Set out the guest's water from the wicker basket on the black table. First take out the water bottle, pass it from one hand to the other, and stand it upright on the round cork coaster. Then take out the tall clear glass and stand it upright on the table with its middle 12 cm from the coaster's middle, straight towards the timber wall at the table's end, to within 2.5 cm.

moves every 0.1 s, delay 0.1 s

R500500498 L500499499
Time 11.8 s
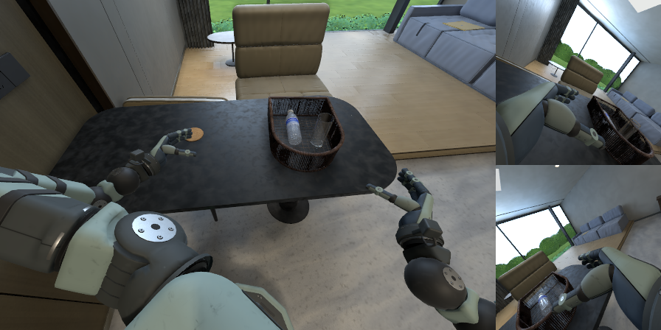C550 R577591312464513592593494537081t513490603i518589604m503590605r489590602e604546226 L453602355594513532532503405081t513510603i518411604m503411605r489410602e391549284

L509499503
L522499510
L536499517499499500500
L544498522499498501500
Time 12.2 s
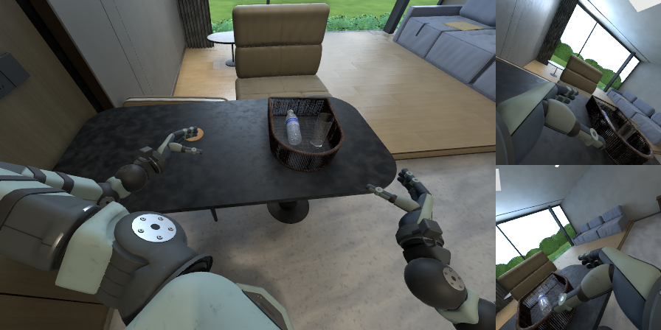C550 R577592312464513592593494537081t513490603i518589604m503590605r489590602e605546226 L459602358594513532532503405081t513510603i518411604m503411605r489410602e391550287

L548497523498497502500
L550497522497496502500
L550497521495494502500
R500499498 L550497521493492503500
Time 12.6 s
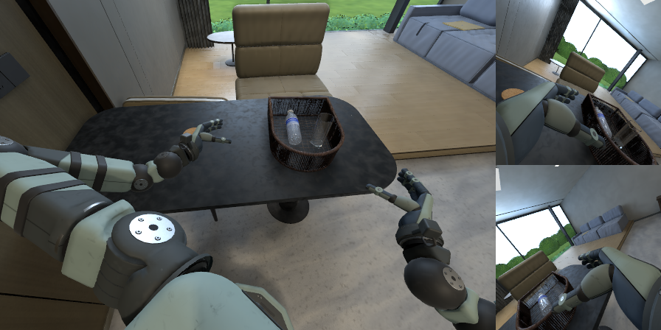C550 R577592312464513592593494537081t513490603i518589604m503590605r489590602e604546226 L480602368592516535536500407081t513510603i518411604m503411605r489410602e393561299

L543496517494492504500
L530496511495493504500
L521498507495493503500
L519498506495494503500
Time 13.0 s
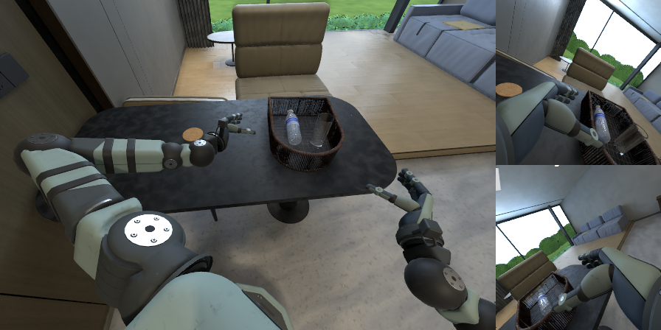C550 R576592312464513592593494537081t513490603i518589604m503590605r489590602e604546226 L495601375587524543546493411081t513510603i518411604m503410605r489410602e399571313

L520499506496494503500
L517500506496495503500
L513500504496496502500
L509499503497496502500
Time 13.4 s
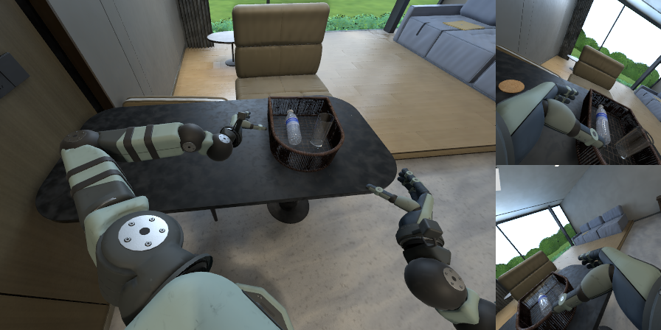C550 R576591312464513592593494537081t513490603i518589604m503590605r489590602e604546226 L503601378583529548552490415081t513510603i518411604m503410605r489410602e408578323

L509500503497496502500e530514521
L509499503496496502500e535512522
L513501501496497502500e536500522
L514500501496497502500e534482520
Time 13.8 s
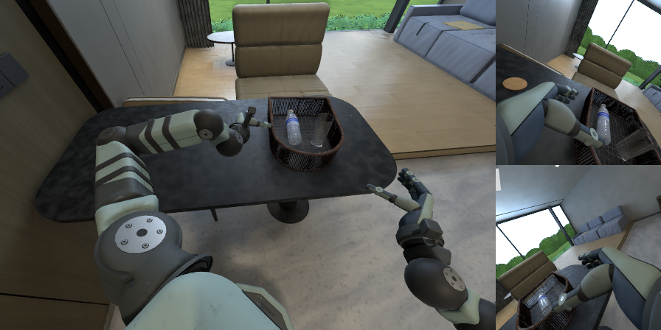C550 R576591312464513592593494537081t513490603i518589604m503590605r489590602e604546226 L508600380580533551557486419081t513510603i518411604m503410605r489410602e420583332

L511498503497496502500e530468516
L511497504497496502500e529457511
L510497505497495502500e530455507
L510498506497495503500e530462504
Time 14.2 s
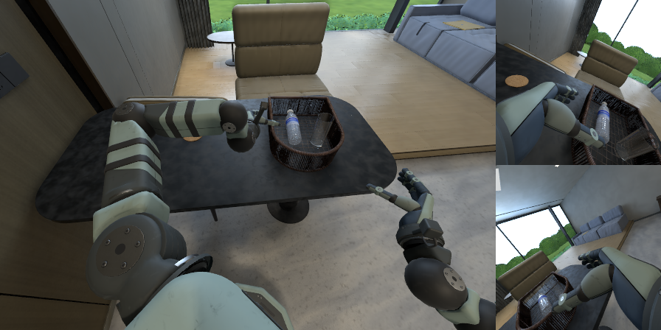C550 R576591312464513592593494537081t513490603i518589604m503590605r489590602e604546225 L513600382576537553562484423081t513510603i518411604m503410605r489410602e432571338

L511498506497495503500e528472503
L511499505497496502500e527478501
L512499505497496502500e526481500
L515499506496495502500e530484500
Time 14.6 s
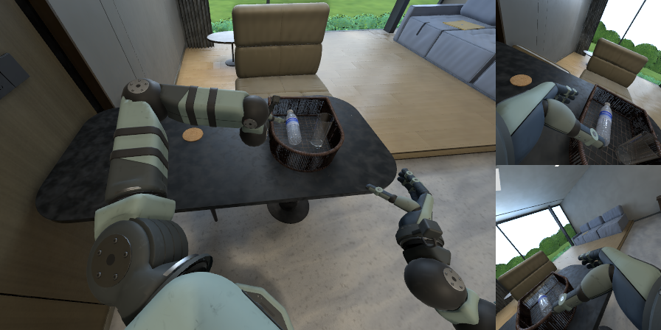C550 R576591312464513592593494537081t513490603i518589604m503590605r489590602e604546226 L517600385571542556567483428081t513510603i518411604m503410605r489410602e444558339

L527499513493492504500e549479497
L540500521490488505500e568475491
L545500524490488506500e574480485
L542500524491489505500e572490481
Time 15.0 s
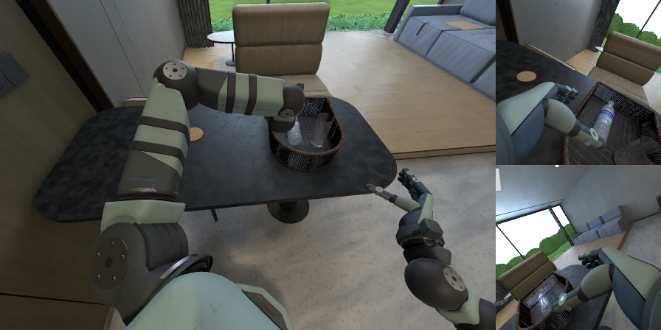C550 R576591312464513592593494537081t513490603i518589604m503590605r489590602e604546225 L529600393560552560577480440081t513510603i518411604m503410605r489410602e463549337

L534500521492491504500e564498479
L526499517494493503500
L521500515495494502500
L518502514496495502500
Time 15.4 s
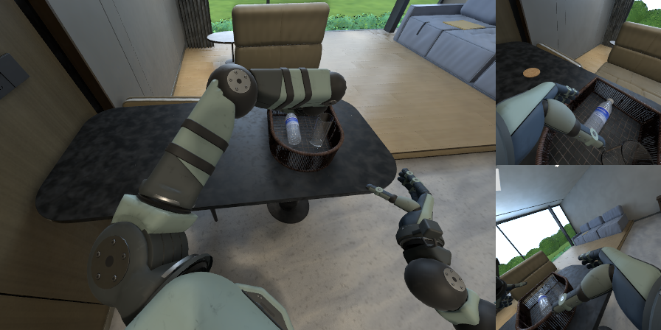C550 R576591312464513592593494537081t513490603i518589604m503590605r489590602e603546226 L542600402550562561585479452081t513510603i518411604m503410605r489410602e489547329

L514502510497496502500
L509500506498497501500
L503503505498498500500
L501506505499498500500e522521486
